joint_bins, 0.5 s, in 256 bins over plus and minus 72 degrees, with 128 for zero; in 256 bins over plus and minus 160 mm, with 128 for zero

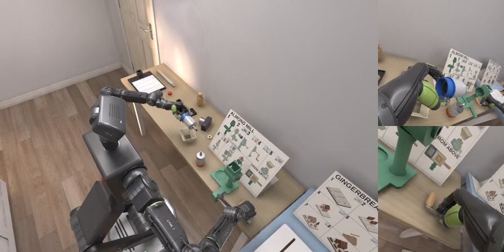R joints 31 92 -57 107 53 -27 41, 434 -469 22, 10 -2 -99, 99 -2 10, 0, tips 10 39 124, 19 53 125, 2 54 124, -10 43 56, -22 42 51. L joints 59 67 -63 121 77 -22 79, 470 102 229, 1 -93 -37, -100 -1 1, 45, tips 14 -15 124, 24 -76 125, 6 -74 125, -10 -43 56, -22 -42 51. Torso joints 357. Base. Camera -35 -654 1166, 38 54 -75, 81 -58 0

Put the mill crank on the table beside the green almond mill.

128 128 128 128 128 128 128 69 127 97 136 128 151 133 125 149 133 128 127 131 128 128 129 128 128 128 128 128 128 128 81 128 128 128 128 128 128 128 128 128 128 128 128 128 128 128 128 128 128 128
